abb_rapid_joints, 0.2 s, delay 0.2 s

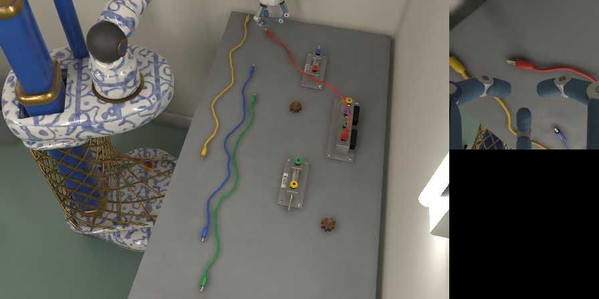R joints -58 72 -71 67 65 81 79, 582 263 70, -1 -1 -100, 11 -99 1, 33, tips 0 -24 133, 21 12 133, -21 12 132. Torso joints 528. Base. Camera 249 -1044 1174, 8 57 -82, 99 -13 0
MoveAbsJ [-57.9,72.0,-70.8,67.3,64.9,80.6,79.4], vmax, fine, tool0;
g_MoveTo 32.6;
Set_thumb [0.0,-24.5,132.6];
Set_index [20.9,12.0,132.7];
Set_middle [-21.2,11.9,132.4];
Set_torso [528.1];
Set_base [0.0,0.0,0.0];

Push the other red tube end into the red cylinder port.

MoveAbsJ [-58.7,73.9,-73.6,68.2,68.1,81.7,110.8], vmax, fine, tool0;
Set_thumb [0.0,-24.6,132.3];
Set_index [21.2,12.1,132.2];
Set_middle [-20.7,12.6,132.5];
Set_base [0.1,-0.1,0.0];
